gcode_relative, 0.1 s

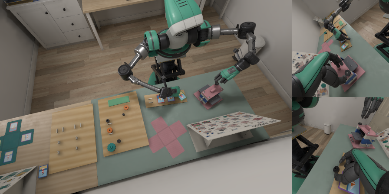R 412 -118 40, -43 4 -90, 9 100 0, 23, tips 15 20 124, 15 73 126, 7 43 74, -10 40 66, -21 39 60. L 482 193 167, 0 0 -100, -11 99 0, 34, tips 16 -22 124, 24 -71 125, 6 -72 125, -10 -41 67, -21 -39 60. Base. Camera 886 -415 1021, -43 7 -90, 24 97 -4

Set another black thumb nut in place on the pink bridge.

T1 G91 G1 X-2.2 Y0.2 Z-5.5 A0.0 B0.0 C0.0 S22.7
T2 G91 G1 X0.0 Y0.0 Z0.0 A0.0 B0.0 C0.0 S34.3
